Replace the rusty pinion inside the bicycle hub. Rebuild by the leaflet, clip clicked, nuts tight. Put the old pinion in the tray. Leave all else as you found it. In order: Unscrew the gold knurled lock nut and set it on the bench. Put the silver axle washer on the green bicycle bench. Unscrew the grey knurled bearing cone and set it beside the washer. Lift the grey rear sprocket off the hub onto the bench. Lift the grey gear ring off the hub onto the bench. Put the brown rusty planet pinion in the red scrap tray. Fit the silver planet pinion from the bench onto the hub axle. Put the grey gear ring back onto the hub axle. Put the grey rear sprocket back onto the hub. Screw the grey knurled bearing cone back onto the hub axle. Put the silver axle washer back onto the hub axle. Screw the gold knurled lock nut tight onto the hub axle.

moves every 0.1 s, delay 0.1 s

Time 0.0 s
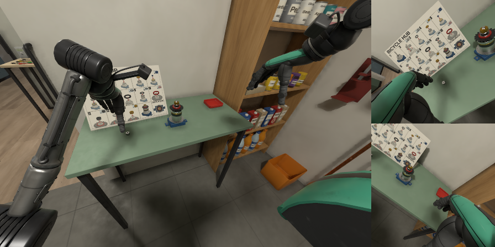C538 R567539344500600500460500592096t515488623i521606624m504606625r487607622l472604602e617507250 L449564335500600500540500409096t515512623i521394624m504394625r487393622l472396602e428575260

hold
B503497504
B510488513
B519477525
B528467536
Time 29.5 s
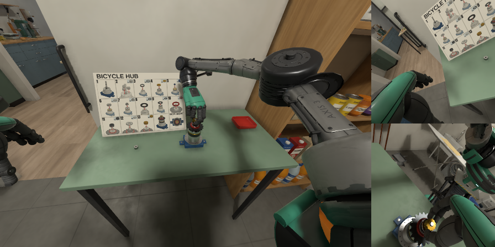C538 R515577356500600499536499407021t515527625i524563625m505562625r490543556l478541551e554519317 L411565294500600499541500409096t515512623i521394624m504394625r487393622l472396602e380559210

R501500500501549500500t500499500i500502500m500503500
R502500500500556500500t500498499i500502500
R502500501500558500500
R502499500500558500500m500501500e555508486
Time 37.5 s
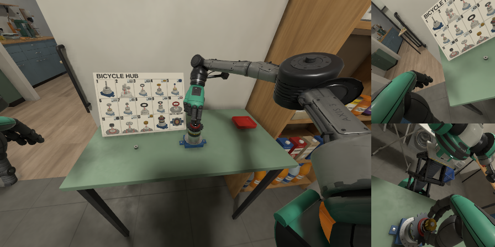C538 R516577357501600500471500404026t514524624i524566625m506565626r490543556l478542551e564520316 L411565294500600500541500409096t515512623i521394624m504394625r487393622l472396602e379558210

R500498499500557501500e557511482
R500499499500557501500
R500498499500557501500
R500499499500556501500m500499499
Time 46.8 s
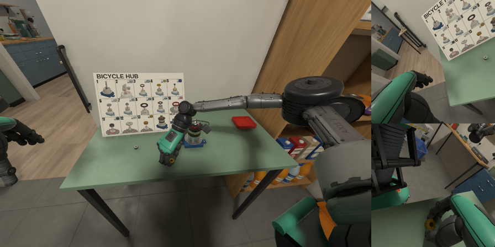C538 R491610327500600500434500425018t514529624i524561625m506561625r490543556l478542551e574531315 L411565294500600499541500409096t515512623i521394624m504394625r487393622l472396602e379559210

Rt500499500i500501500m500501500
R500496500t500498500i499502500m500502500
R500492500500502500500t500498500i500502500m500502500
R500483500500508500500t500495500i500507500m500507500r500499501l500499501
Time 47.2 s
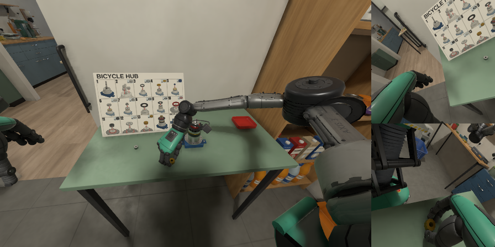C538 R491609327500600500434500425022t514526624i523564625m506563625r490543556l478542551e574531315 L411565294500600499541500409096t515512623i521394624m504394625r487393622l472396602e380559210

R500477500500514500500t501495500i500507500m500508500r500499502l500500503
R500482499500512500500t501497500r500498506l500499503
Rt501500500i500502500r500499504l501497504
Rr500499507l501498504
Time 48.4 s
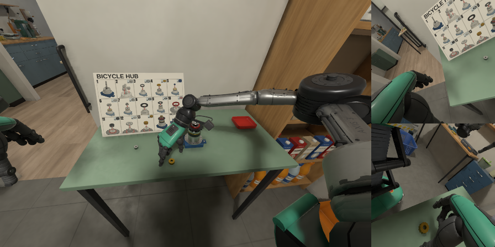C538 R491602327500600500423500436064t515494625i518602625m505543587r490541565l479539559e579528313 L411565294500600500541500409096t515512623i521394624m504394625r487393622l472396602e380559210

Rm501500491
hold
R500497500500501500500t500502501i499497501m500500498
R501484501500508500500t500508501i499492501e508490495
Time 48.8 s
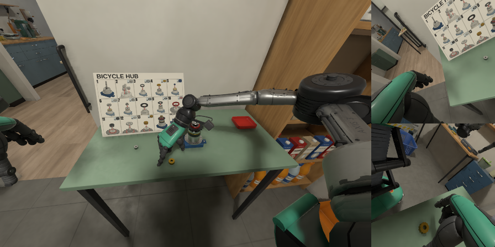C538 R491602327500600500423500436071t515488623i515604624m506543575r490541566l479539559e579528313 L411565294500600500541500409096t515512623i521394624m504394625r487393622l472396602e380559210

R503469503500515500500t500512501i500488501e517485490
R508456508501520500500t500513501i500489497e523484485
R513452514500521500500i500490491e524484483
R518452522500521500500i500489484
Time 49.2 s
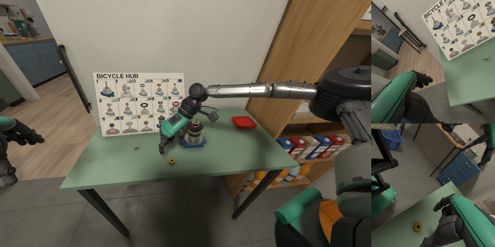C538 R493589330500600500411500453049t515502627i515589624m506544574r490541566l479539559e585523309 L411565294500600500541500409096t515512623i521394624m504394625r487393622l472396602e380559210

R522458527500520500500t500501497i501489486
R526465533500520500500t501505493i501497493
R529472537500520500500t501511485i501497497
R532481539500520499500t500511484
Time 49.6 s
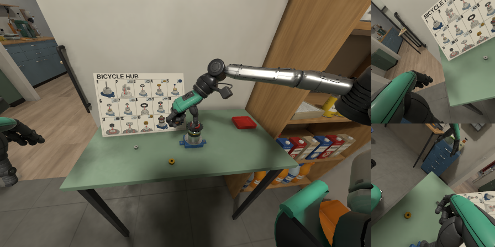C538 R503573341499600500402499481038t516508621i516578609m506544574r490541566l479539559e594520303 L411565294500600500541500409096t515512623i521394624m504394625r487393622l472396602e380559210

R532490539500520499500t500508491i500501500
R525501531500520500500t499500501i500496499m500500499
R516508521500519500500t500500498i500499500m500500501
R508507509501512499500t500499499m500500501
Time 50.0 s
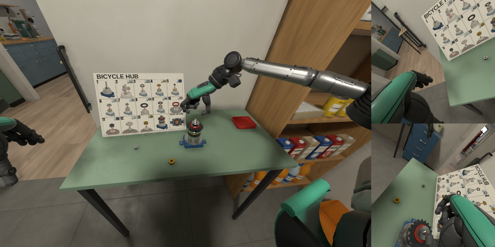C538 R515570356499600499401500512028t516516610i516574607m506544574r490541566l479539559e599523298 L411565294500600499541500409096t515512623i521394624m504394625r487393622l472396602e379559210

R502503503501505499500t500504497i500497499m500500499r500500499l500501499
Rt500500499i500500501m500500499r500500501l500501500
R499500500500500500500t500501499i500499500r500500501
R500501500500501500500t501501499i500502500m500500501
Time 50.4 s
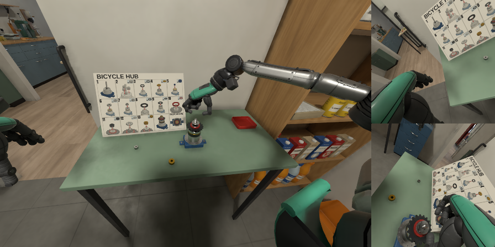C537 R515571357500600500401500517026t516518607i516574608m506544574r490541566l478539559e600523298 L411565294500600500541500409096t515512623i521394624m504394625r487393622l472396602e380559210

R499507500500508500500i500501500
R498515500500515500500
R498521500500520500500
R499524500500521500500e507511496
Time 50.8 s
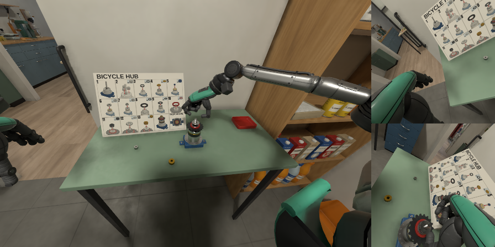C538 R515575357500600500405500530025t517519606i516575608m506544574r490541566l478540559e601524297 L411565294500600500541500409096t515512623i521394624m504394625r487393622l472396602e379559210

R500521500501521501500e506511496
R500516500501519501500e506512497
R500507500501512500500
R500503499500505500500
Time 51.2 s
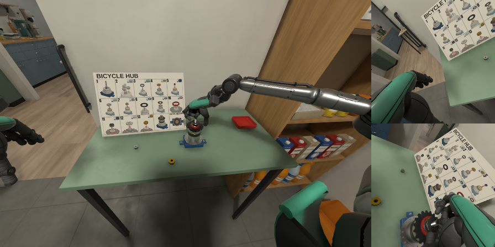C538 R515583357499600500417499555025t517519606i516575608m506544574r490541566l478540559e603528296 L411564294500600499541500409096t515512623i521394624m504394625r487393622l472396602e379558210

hold
hold
Rt500502500i500497500
Rt500504500i500495500
Ri500495500
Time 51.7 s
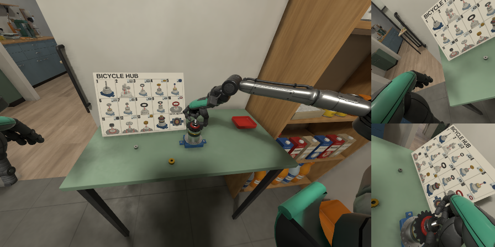C538 R515583357499600500418499557022t517521606i517572608m506544574r490541566l478540559e604528295 L411564294500600500541500409096t515512623i521394624m504394625r487393622l472396602e380558210

Ri500495500
Ri500495500
Rt501503500i501495500
R500501499t501503500i501495500
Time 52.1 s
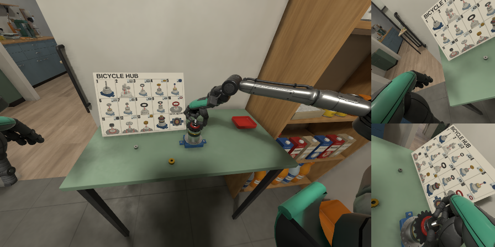C538 R515583357499600500418499557017t517523606i517567608m506544574r490541566l478540559e604528295 L411564294500600499541500409096t515512623i521394624m504394625r487393622l472396602e380559210

Rt500499500i500499500
Rt500502499i500497498m500500499r500500499
Rt500503499m500500497r500500497l501500498
Rt500505499i501496498m500500497
R500499499t500503499m500500497r500500497l500500497
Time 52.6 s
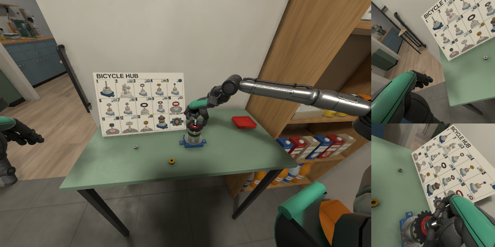C538 R515583357499600500418499557015t517525606i517566607m506544572r490541564l479540558e604528296 L411564294500600500541500409096t515512623i521394624m504394625r487393622l472396602e380558210

R500496500m500500497r500500497
R500491500m500500497r500500497l500500498
R500486500m500500497l500501498
R500483500t499501499i500496499r500501498
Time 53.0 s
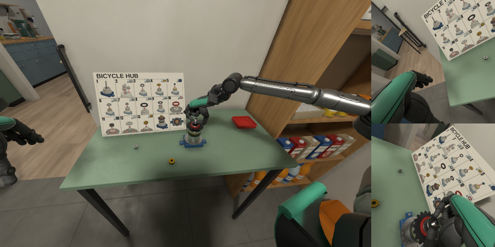C538 R515581357500600500418500557015t517526607i518566608m506544568r490541561l478540555e604528295 L411564294500600499541500409096t515512623i521394624m504394625r487393622l472396602e380558210

R503483500500501499500
R515482500500508499500
R530484501500516500500t500501499
R543492501500520500500i501495498
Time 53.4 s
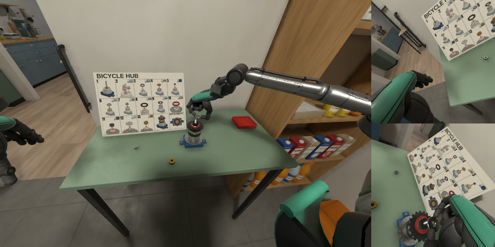C538 R519574357500600500422500563015t517526606i517566608m506544567r490541559l478541554e605528294 L411565294500600499541499409096t515512623i521394624m504394625r487393622l472396602e380558210

R550503501500520500500t500502499m500500499
R551514501500520500500t500503499i501494498m500500498r500501498l500500499
R548522501500520500500i501494497m500501498l500501498
R543530501499521499500t500504498i501493497m500501498r500501498
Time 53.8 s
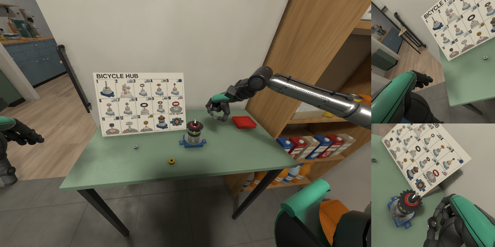C538 R538576357499600500443499582014t517526607i517566608m506544565r490542558l478541553e614536283 L411564294500600500540500409096t515512623i521394624m504394625r487393622l472396602e379558210

R537537501499521499500t500503498m500501498r499501498l500501498
R530543501500520499500i501494497e506516482
R524547501500520500500t500502499i501495498e505510487
R516548500501520500500i501494497l501500500e501500497
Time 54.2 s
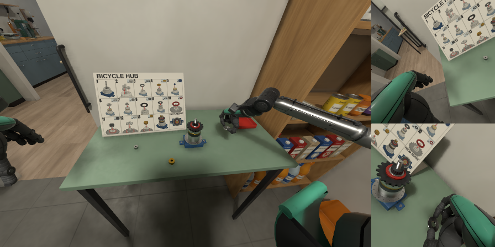C538 R552592358500600500469500595015t517526607i517566608m506545563r490543556l478542551e618544273 L411564294500600500541500409096t515512623i521394624m504394625r487393622l472396602e379559210

R511548500500521499500t500503498i501493497e499493505
R505539500500520499500t500504498e495492514
R502529500500520500500i502492497e493492517
R500520499501520500500
